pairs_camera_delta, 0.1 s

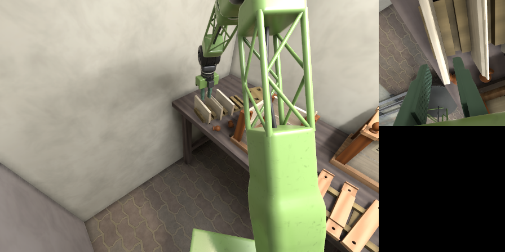R 90 -153 960, 0 70 71, 89 -32 31, 31. Base. Camera 723, 0 -70 -71

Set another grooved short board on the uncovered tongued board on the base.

position x=-12 y=+3 z=+24 rotation rx=+0.5 ry=+0.4 rz=+0.5 | base forward=+0 left=+0 turn_left=+0.0
